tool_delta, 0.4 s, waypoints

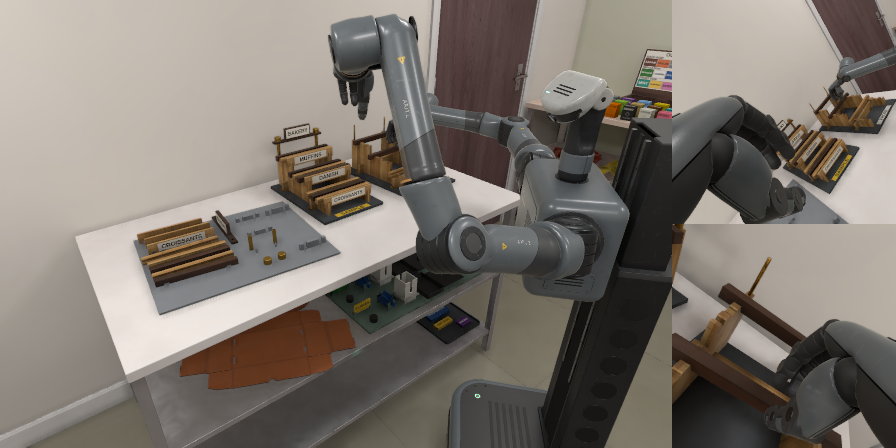R 226 585 1767, -16 98 9, -61 -17 77, 19, tips 17 29 124, 25 64 125, 6 65 124, -14 65 121. L 45 221 907, 5 92 39, 6 39 -92, 29, tips 17 -24 123, 26 -70 125, 6 -70 124, -15 -70 121. Base. Camera 728, -1 48 88, 100 3 0

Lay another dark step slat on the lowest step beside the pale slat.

R571428471493491546501t500500500i500500500m500501500r500500500 L501501499500500500499t500500500i500501500r500500500 B500500500
